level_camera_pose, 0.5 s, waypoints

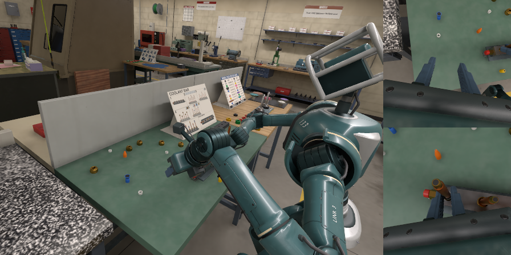R 102 515 771, -63 76 15, 22 0 98, 15. L -7 379 507, -37 79 49, 80 0 60, 45. Base. Camera 586, 4 42 91, 99 -10 0
R525629443437576515522500598015 L498595377463579549580500560045 B500500500

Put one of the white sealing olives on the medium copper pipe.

R525629443437576515522500598050 L498595377463579549580500560035
